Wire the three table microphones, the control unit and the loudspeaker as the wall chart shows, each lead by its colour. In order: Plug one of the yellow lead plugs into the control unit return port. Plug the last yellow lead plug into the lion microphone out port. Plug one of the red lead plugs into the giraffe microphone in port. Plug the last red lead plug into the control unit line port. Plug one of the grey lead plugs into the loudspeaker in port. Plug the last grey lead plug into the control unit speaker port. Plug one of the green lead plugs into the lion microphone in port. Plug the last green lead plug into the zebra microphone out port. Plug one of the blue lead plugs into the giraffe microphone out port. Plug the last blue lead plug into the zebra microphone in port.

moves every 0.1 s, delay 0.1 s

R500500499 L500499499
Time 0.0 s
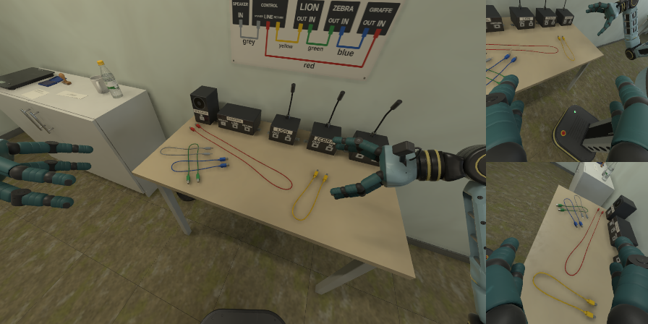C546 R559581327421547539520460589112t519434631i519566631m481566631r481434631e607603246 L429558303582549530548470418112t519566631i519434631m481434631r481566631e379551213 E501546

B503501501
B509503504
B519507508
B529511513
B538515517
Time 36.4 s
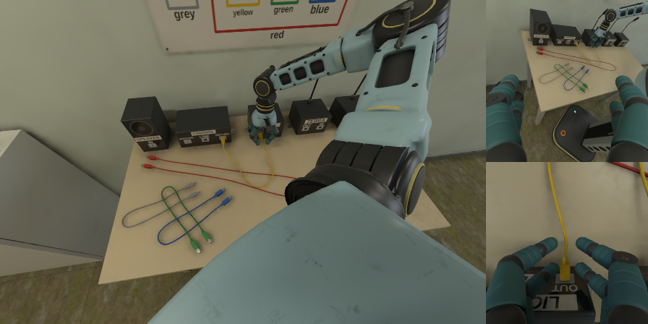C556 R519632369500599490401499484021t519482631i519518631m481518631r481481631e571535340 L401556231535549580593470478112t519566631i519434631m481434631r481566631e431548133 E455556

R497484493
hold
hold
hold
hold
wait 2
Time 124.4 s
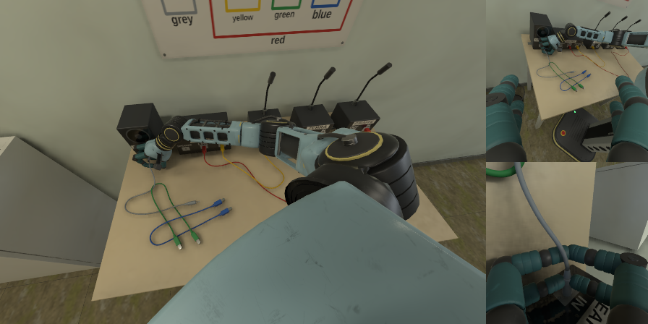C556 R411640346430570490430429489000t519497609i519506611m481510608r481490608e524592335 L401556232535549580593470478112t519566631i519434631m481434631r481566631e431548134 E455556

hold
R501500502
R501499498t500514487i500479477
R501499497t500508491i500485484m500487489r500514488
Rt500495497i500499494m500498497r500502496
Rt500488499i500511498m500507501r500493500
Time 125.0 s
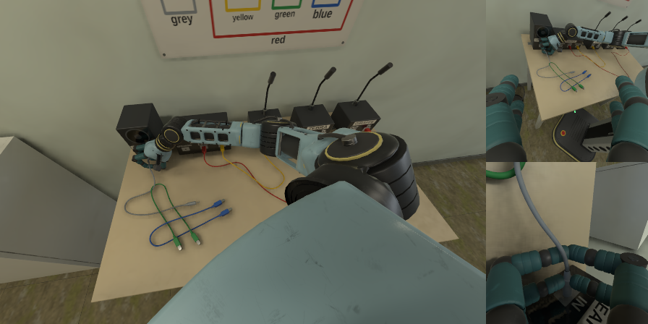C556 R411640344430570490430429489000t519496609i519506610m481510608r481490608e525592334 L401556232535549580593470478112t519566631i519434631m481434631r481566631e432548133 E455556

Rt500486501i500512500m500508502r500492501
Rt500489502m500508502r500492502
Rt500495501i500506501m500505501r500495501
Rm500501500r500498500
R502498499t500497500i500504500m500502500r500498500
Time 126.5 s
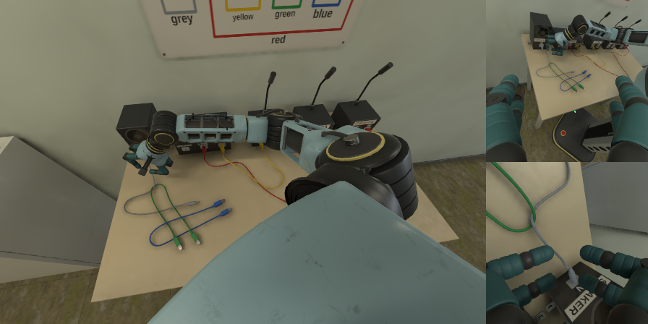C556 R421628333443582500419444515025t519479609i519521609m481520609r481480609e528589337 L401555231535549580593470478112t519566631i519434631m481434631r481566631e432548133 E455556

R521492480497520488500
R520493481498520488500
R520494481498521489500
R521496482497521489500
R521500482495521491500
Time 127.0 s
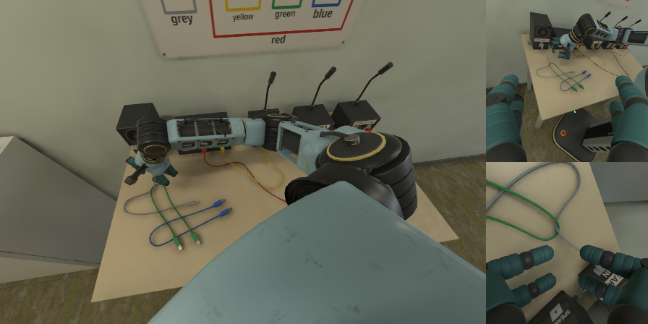C556 R429625325459591511419459541025t519479609i519521609m481520609r481480609e525589337 L401555231535549580593470478112t519566631i519434631m481434631r481566631e432548133 E455556

R522504482493520491500
R522508482491520492500
R522510483490520493500
R522512484490520493500
R523512484490520493500
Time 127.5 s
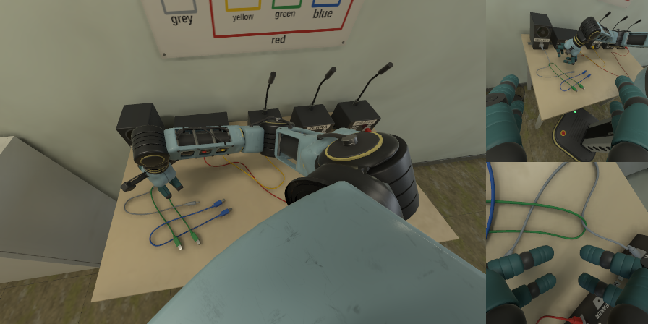C556 R439627318474596511431473568025t519479609i519521609m481520609r481480609e524592334 L401555231535549580593470478112t519566631i519434631m481434631r481566631e432548133 E455556

R523512483490520492500
R523512484491520492500
R523513484492520492500
R522513484493520492500e505509492
R519514486494521492500
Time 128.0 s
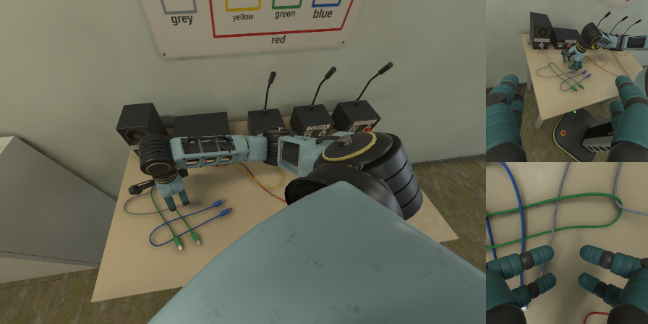C556 R449634310488599503455492589025t519479609i519521609m481520609r481480609e527598330 L401555231535549580593470478112t519566631i519434631m481434631r481566631e432548133 E455556

R516515489495520491500
R511515494497518492500
R506513498498514493500e495502497
Re495498501
R501504500500504498500
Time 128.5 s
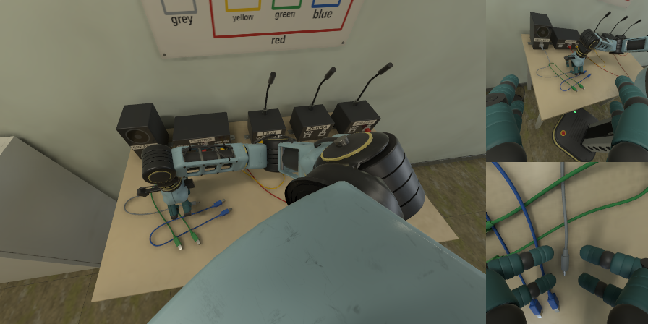C556 R453639307498600500477499597025t519479609i519521609m481520609r481480609e527601327 L401556231535549580593470478112t519566631i519434631m481434631r481566631e432548133 E455556

hold
hold
hold
R502505500t500501500i500499500m500499500r500501500
R502511500t500503499i500495498m500495498r500504498
R502516500t500503500i500497500m500497500r500503500
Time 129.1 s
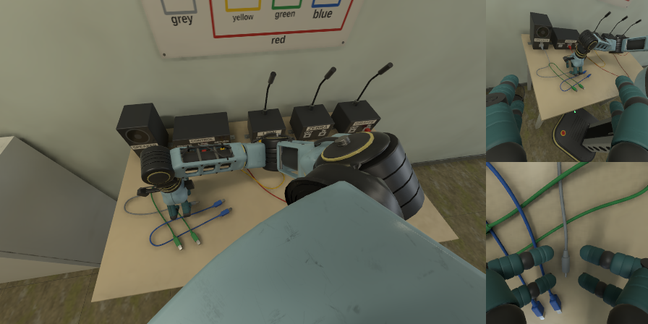C556 R453640307499600500478499598025t519480609i519521609m481520609r481480609e526600327 L401556231535549580593470478112t519566631i519434631m481434631r481566631e432548133 E455556

R502517500t500504498i500494497m500494497r500506497
R502515500t500500501i500500501m500500501r500500501
R502513500t500500501
Rt500499501
R501504500r500499501
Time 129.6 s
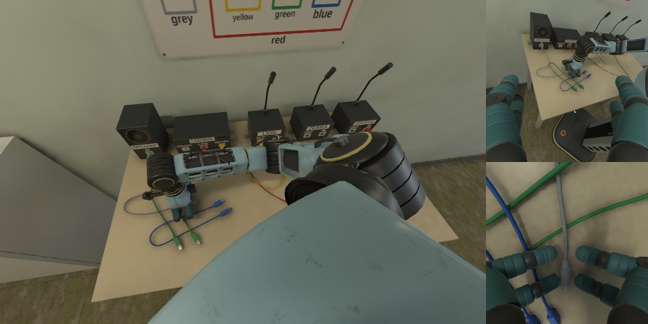C556 R454647307500600500479500598018t519482609i519517608m481516609r481483608e527602326 L401556231535549580593470478112t519566631i519434631m481434631r481566631e432548133 E455556

R498501500
R495500499
R495501499
R498503499
R500503500
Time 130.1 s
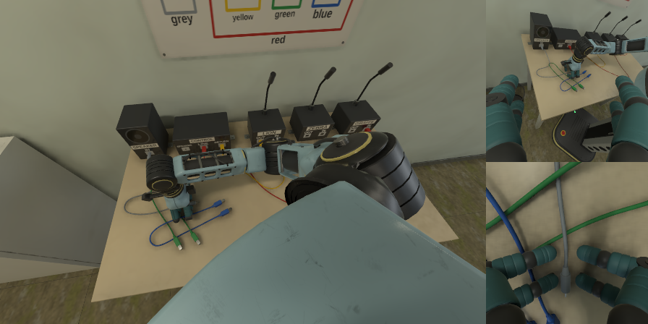C556 R452648307500600500478500598019t519482609i519518609m481517609r481482609e526602326 L401556231535549580593470478112t519566631i519434631m481434631r481566631e432548133 E455556

hold
hold
Rt500505500i500495500m500495500r500504500
hold
hold
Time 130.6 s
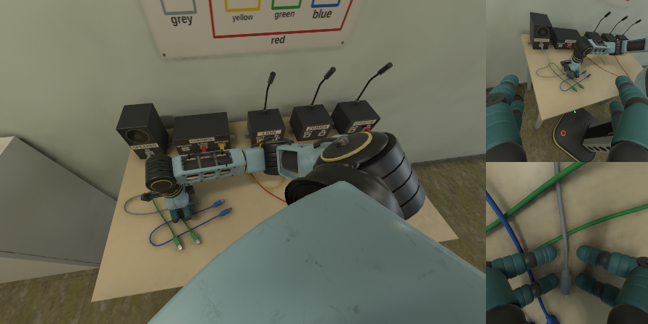C556 R452648307499600500478499598015t519485609i519516609m481515608r481484608e526602326 L401556231535549580593470478112t519566631i519434631m481434631r481566631e431548134 E455556

Rt500504501i500496501m500496501r500504501
R502502500t500504501i500496501m500496501r500504501
Rt500504501i500496501m500501501r500499501
Rt500505500i500495500
Rt500505500i500495500
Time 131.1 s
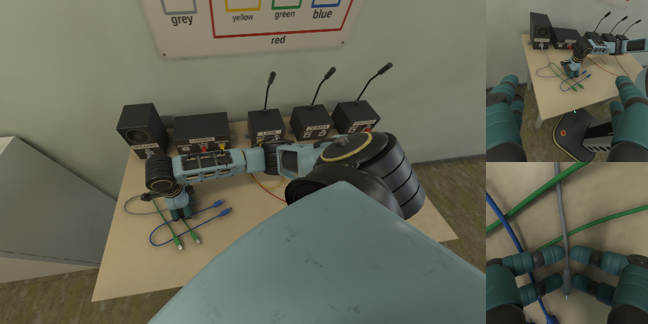C556 R452648307499600500478499598003t519491609i519510609m481512609r481488609e526602326 L401556232535549580593470478112t519566631i519434631m481434631r481566631e432548134 E455556

Rt500505500i500495500
Rt500502498i500496497m500496498r500503498
Rt500507493i500488490m500487491r500513491
Rt500512489i500481482m500481484r500520484
Rt500513488i500480480m500481482r500520482
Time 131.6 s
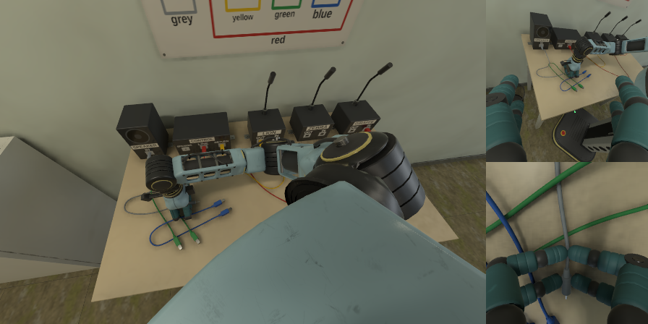C556 R452648307499600500478499598000t519494608i519508608m481511608r481488608e526602326 L401556232535549580593470478112t519566631i519434631m481434631r481566631e432548134 E455556

Ri500482483r500519484
Rm500482484
hold
R502500500
R502497500
R502493500
R501487500
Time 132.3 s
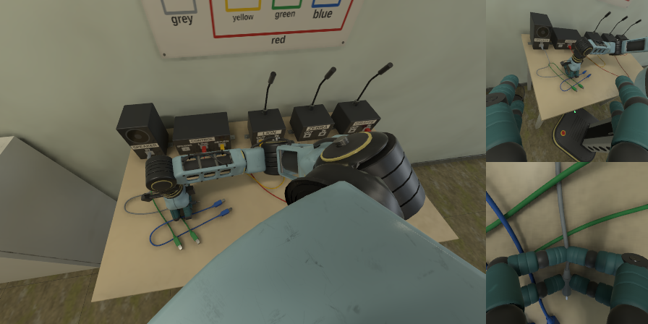C556 R452648307500600500478500598000t519495607i519505607m481510607r481490607e526602326 L401556231535549580593470478112t519566631i519434631m481434631r481566631e432548133 E455556

R501481500
R501477500
R501480500
R501487500
hold
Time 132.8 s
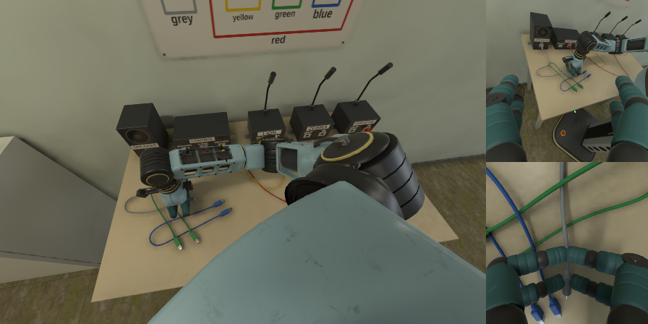C556 R452640307499600500478499598000t519495607i519505607m481510607r481490607e525601327 L401556231535549580593470478112t519566631i519434631m481434631r481566631e432548133 E455556

R501498500
hold
hold
R510499503501499501500
R520498507502497502500
R533497513503495504500
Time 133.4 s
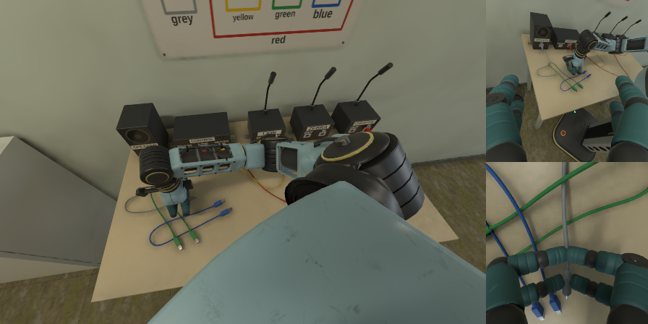C556 R454640307499600501478499598000t519495607i519505607m481510607r481490607e525600327 L401556231535549580593470478112t519566631i519434631m481434631r481566631e432548133 E455556

R542496516503493505500
R547497519504492506500e558485516
R550497520504492505500e561479515
R550497520504493504500e560473513
R550497520503495502500
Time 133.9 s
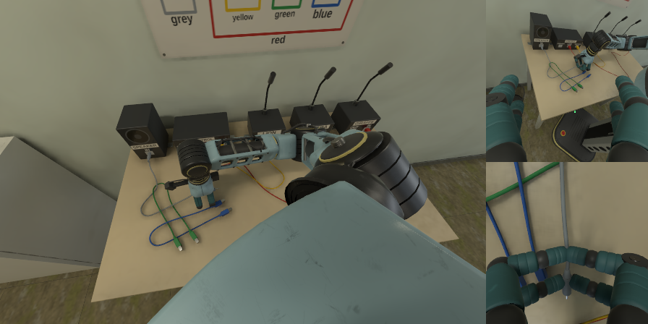C556 R471638315490599506468491594000t519495607i519505607m481510607r481490607e546596333 L401556231535549580593470478112t519566631i519434631m481434631r481566631e432548133 E455556

R549498521502498500500
R549499522500500498500
R549500523499501496500
R548500523499501496500
R548499522499501495500
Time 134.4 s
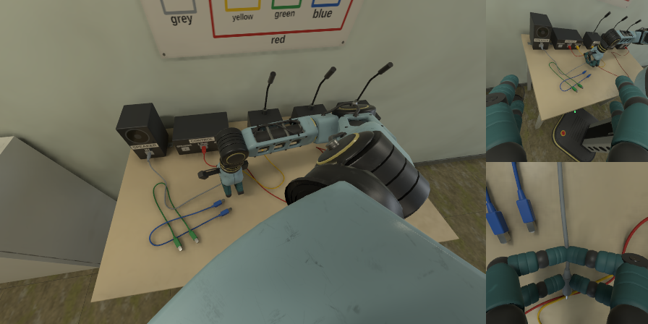C556 R491638324491599507466490594000t519495607i519505607m481510607r481490607e569581336 L401555231535549580593470478112t519566631i519434631m481434631r481566631e431548133 E455556

R546499522499502496500
R540499519500502496500
R532500515
R520500509
R510499504500500499500
